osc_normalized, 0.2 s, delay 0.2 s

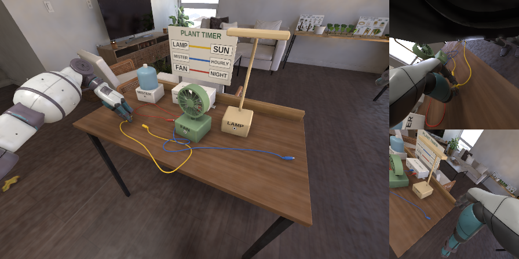R 536 -397 339, 0 0 -100, 100 0 0, 119, tips 21 -14 152, 30 130 154, 6 130 155. L 829 379 32, 14 -23 -96, 39 91 -16, 0, tips 27 -59 150, 31 -87 158, 9 -54 93. Base. Camera 251 6 478, 75 5 -66, 7 -100 0

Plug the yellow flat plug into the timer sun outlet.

[0.000, 0.000, 0.000, 0.000, 0.000, 0.000, -1.00, 0.000, 0.000, 0.000, 0.000, 0.000, 0.000, 0.000, 0.000, 0.000, -0.001, 0.001, 0.020, 0.029, 0.057, 0.198, 1.00, 0.000, 0.000, 0.000, 0.000, 0.000, 0.000, 0.000, 0.000, 0.000, 0.000, 0.000, 0.000]
